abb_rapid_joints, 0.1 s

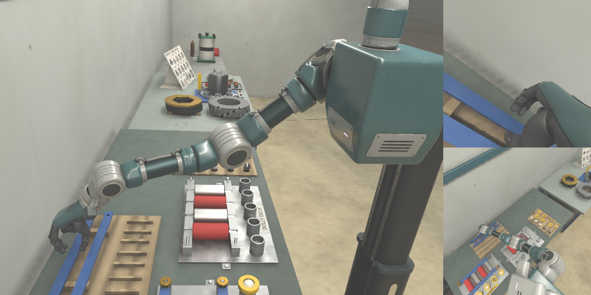R joints 46 0 -29 42 5 -51 27, 726 -49 52, -1 0 -100, 100 -3 -1, 32, tips 15 23 124, 24 70 126, 6 71 125, -10 40 66, -21 39 59. Torso joints 871. Base. Camera 436 699 693, -10 -90 -42, -100 8 5
MoveAbsJ [46.0,0.2,-29.1,42.3,4.5,-50.8,27.3], vmax, fine, tool0;
g_MoveTo 32.4;
Set_thumb [15.1,23.3,124.1];
Set_index [23.6,70.4,125.5];
Set_middle [6.1,71.1,125.4];
Set_ring [-9.7,40.1,66.0];
Set_little [-20.9,39.4,59.3];
Set_torso [871.2];
Set_base [0.0,0.0,0.0];

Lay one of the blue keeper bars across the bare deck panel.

MoveAbsJ [46.2,-0.4,-29.2,39.5,4.1,-48.4,27.7], vmax, fine, tool0;
g_MoveTo 18.7;
Set_thumb [15.1,31.4,124.0];
Set_index [23.6,64.5,125.5];
Set_middle [6.1,63.9,125.4];
Set_ring [-9.5,40.0,66.6];
Set_little [-20.7,39.4,59.2];
